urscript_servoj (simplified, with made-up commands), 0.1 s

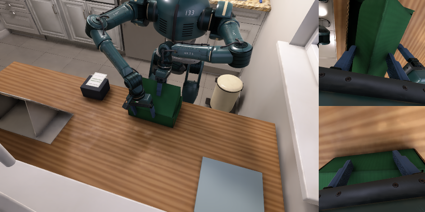R joints 95 19 -118 83 -74 55 59, 498 -41 865, 0 21 -98, -2 -98 -21, 90. L joints 94 18 -100 117 74 -82 8, 383 10 941, 26 -1 -97, 97 -3 26, 68. Torso joints 401. Base. Camera 1066 195 1621, -64 -18 -75, -30 95 3
right: servoj([1.6597, 0.3300, -2.0543, 1.4506, -1.3000, 0.9532, 1.0297])
right: rq_move(47)
left: servoj([1.6393, 0.3207, -1.7525, 2.0341, 1.2949, -1.4298, 0.1457])
left: rq_move(96)
set_torso([0.401])
set_base([0.000, 0.000, 0.0000])

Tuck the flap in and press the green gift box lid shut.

right: servoj([1.6589, 0.3296, -2.0540, 1.4497, -1.2986, 0.9547, 1.0267])
left: servoj([1.6062, 0.3197, -1.7693, 2.0262, 1.2807, -1.4120, 0.1449])
left: rq_move(97)
set_base([0.000, 0.000, -0.0003])
